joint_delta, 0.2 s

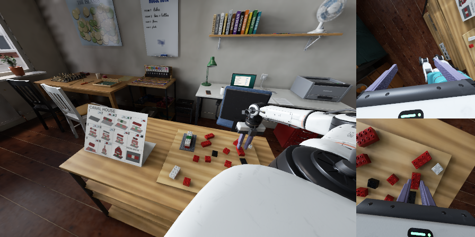R joints 98 115 -115 79 -90 73 21, 165 -708 60, 0 0 -100, -82 -57 0, 29. L joints -14 141 46 94 142 -103 38, 359 257 494, 0 0 -100, 0 -100 0, 128. Torso joints 388. Base. Head -49 33. Camera 128 -68 597, 55 -64 -55, -76 -65 0

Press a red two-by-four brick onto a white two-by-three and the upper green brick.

R500499492501501492502500 B500500500 E501500
